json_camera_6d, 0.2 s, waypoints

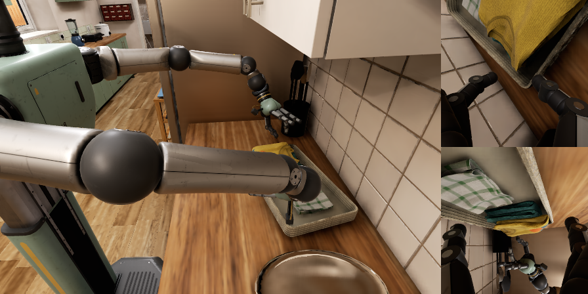R 198 124 726, 11 20 97, -99 -3 12, 126, tips 0 -75 145, 23 102 129, 0 74 147, -23 103 129. L 249 -62 981, 41 91 -6, -41 24 88, 45, tips 0 32 145, 23 -102 130, 0 -30 147, -23 -97 134. Base. Camera 1524, -4 -83 -55
{"right": {"position": [0.198, 0.124, 0.726], "rotation": [-0.052, 0.980, -0.192, -0.993, -0.029, 0.119], "gripper": 0.126, "thumb": [0.000, -0.075, 0.145], "index": [0.023, 0.102, 0.129], "middle": [0.000, 0.074, 0.147], "ring": [-0.023, 0.103, 0.129]}, "left": {"position": [0.249, -0.062, 0.981], "rotation": [-0.816, 0.338, -0.469, -0.408, 0.239, 0.881], "gripper": 0.045, "thumb": [0.000, 0.032, 0.145], "index": [0.023, -0.102, 0.130], "middle": [0.000, -0.030, 0.147], "ring": [-0.023, -0.097, 0.134]}, "base": [0.000, 0.000, 0.000]}

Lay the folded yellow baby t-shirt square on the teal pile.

{"right": {"position": [0.199, 0.125, 0.726], "rotation": [-0.052, 0.980, -0.192, -0.993, -0.030, 0.118], "gripper": 0.126, "thumb": [0.000, -0.075, 0.145], "index": [0.023, 0.102, 0.129], "middle": [0.000, 0.073, 0.146], "ring": [-0.023, 0.103, 0.129]}, "left": {"position": [0.249, -0.062, 0.981], "rotation": [-0.817, 0.337, -0.468, -0.407, 0.239, 0.882], "gripper": 0.045, "thumb": [0.000, 0.033, 0.145], "index": [0.023, -0.103, 0.129], "middle": [0.000, -0.030, 0.147], "ring": [-0.023, -0.101, 0.131]}, "base": [0.000, 0.000, 0.000]}
